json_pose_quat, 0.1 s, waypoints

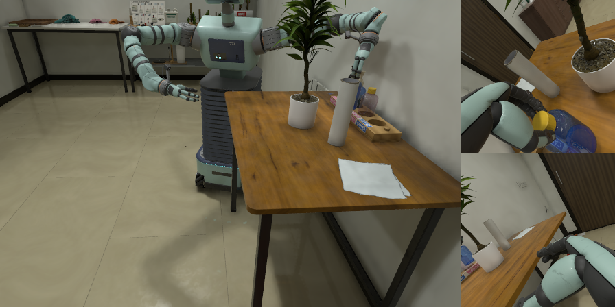R 609 -21 803, -38 90 -21, 92 39 0, 80, tips 12 -7 104, 18 85 106, 4 85 105. L 565 579 914, -1 -2 -100, -98 18 0, 21, tips 13 -23 104, 20 -57 105, 5 -56 104. Base. Camera 1696 365 1180, -85 -18 -49, -22 97 2
{"right": {"position": [0.609, -0.021, 0.803], "rotation": [0.521, -0.432, -0.649, -0.348], "gripper": 0.080, "thumb": [0.012, -0.007, 0.104], "index": [0.018, 0.085, 0.106], "middle": [0.004, 0.085, 0.105]}, "left": {"position": [0.565, 0.579, 0.914], "rotation": [0.008, 0.640, -0.769, 0.004], "gripper": 0.021, "thumb": [0.013, -0.023, 0.104], "index": [0.020, -0.057, 0.105], "middle": [0.005, -0.056, 0.104]}, "base": [0.000, 0.000, 0.000]}

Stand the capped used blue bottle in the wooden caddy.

{"right": {"position": [0.609, -0.022, 0.803], "rotation": [0.521, -0.432, -0.648, -0.350], "gripper": 0.081, "index": [0.018, 0.085, 0.105], "middle": [0.004, 0.086, 0.105]}, "left": {"position": [0.612, 0.609, 0.914], "rotation": [0.004, 0.689, -0.725, 0.001], "gripper": 0.006, "thumb": [0.015, -0.044, 0.096], "index": [0.019, -0.045, 0.102], "middle": [0.005, -0.046, 0.100]}}
